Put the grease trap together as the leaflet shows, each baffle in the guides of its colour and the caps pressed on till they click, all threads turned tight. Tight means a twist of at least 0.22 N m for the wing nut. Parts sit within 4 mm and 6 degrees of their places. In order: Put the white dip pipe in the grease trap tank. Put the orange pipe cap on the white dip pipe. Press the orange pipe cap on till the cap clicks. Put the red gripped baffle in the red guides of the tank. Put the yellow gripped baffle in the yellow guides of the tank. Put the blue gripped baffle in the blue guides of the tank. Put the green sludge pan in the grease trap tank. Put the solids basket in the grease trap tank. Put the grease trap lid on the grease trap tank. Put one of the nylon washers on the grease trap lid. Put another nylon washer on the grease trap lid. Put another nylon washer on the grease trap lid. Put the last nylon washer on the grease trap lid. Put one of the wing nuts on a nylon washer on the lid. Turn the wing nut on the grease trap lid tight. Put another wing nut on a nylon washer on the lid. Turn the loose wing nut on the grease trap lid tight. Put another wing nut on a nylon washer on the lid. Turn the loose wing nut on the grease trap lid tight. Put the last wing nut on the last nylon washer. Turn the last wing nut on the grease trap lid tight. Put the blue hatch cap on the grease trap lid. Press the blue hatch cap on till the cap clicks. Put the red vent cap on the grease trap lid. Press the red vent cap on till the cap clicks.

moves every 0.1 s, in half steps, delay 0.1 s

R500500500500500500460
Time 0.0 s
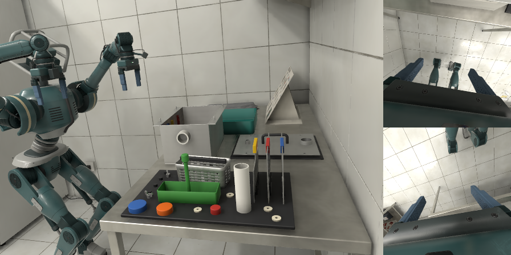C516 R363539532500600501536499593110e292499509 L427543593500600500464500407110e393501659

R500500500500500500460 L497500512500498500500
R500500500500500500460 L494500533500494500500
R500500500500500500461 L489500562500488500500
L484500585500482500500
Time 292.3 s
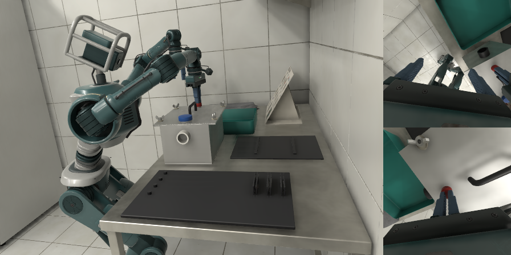C516 R502567589500600501451501413007e475518518 L480543639501600500549500413110e427520682

R500490500
R500486500
hold
hold
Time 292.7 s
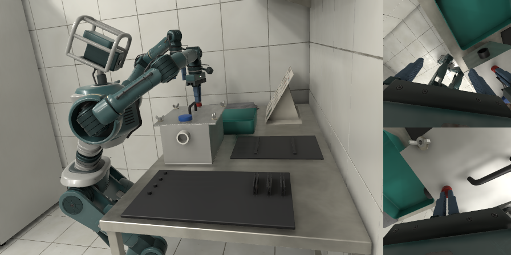C516 R502565589499600500451500413007e475518519 L480543639500600500549500413110e428521682

hold
R500482500
R500460498
R493436493
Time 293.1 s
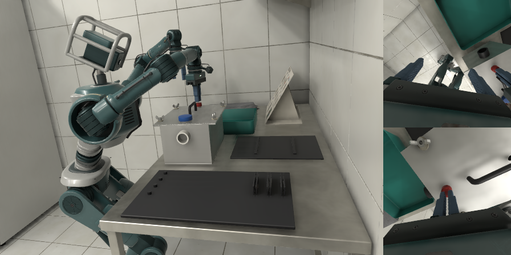C516 R502562589499600500452500413007e474517520 L480543639501600500549500413110e427520682

R486424488500500500540
R477420477500500500540
R468424470500500500540
R461430462500500500540
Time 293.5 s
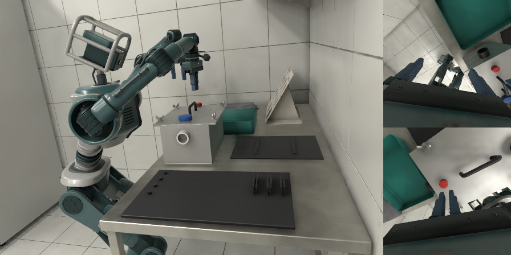C516 R499547585499600500451500413020e470509517 L480543639501600500549500413110e427520682

R461436460500500500540e478460464
R468448468500500500540
R475460477500500500540
R484476486500500502540
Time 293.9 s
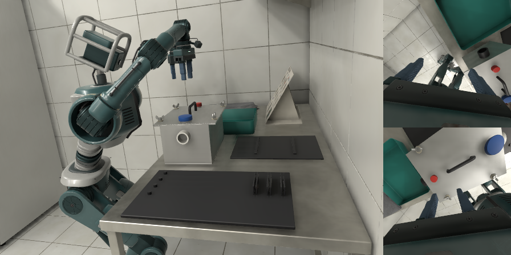C516 R492534578500600501452500412056e466503511 L480543639500600500549500413110e427520682

R493488493500500502540
R498496496500500500540
R500498500498500500532
R500500500
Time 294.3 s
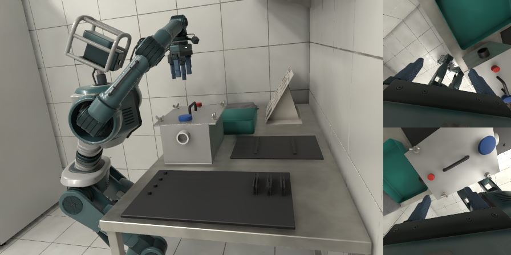C516 R490532577499600501452500412092e465502510 L480543639500600500549500413110e427520682

hold
hold
hold
hold
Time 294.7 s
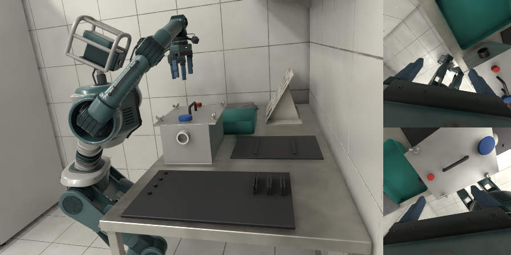C516 R490532577499600500452499412110e465502510 L480543639501600500549500413110e427520682

hold
hold
hold
hold
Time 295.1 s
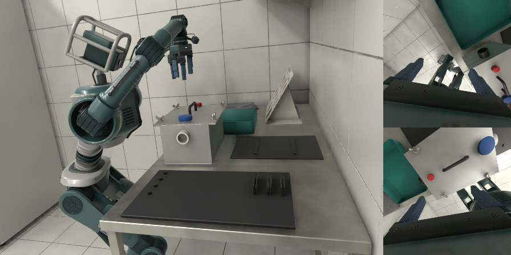C516 R490532577499600500452499412110e465502510 L480543639501600500549500413110e427520682

hold
hold
hold
hold
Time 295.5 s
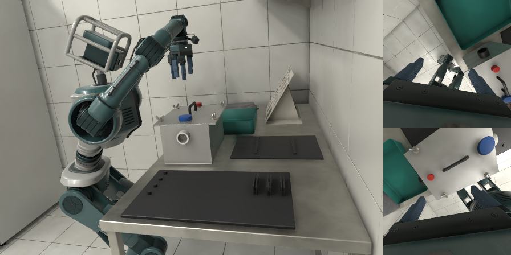C516 R490532577499600500452499412110e465502510 L480543639501600500549500413110e427520682

done
